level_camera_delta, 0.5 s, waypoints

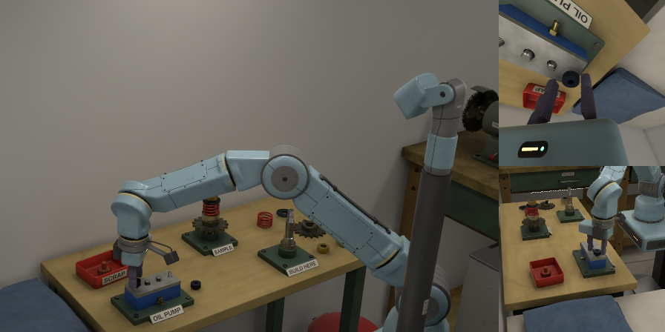R -202 942 1490, -1 100 -1, -14 -1 -99, 37. Base. Camera 1029, 2 40 92, 100 -6 0

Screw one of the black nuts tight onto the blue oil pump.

R517500507502373501500
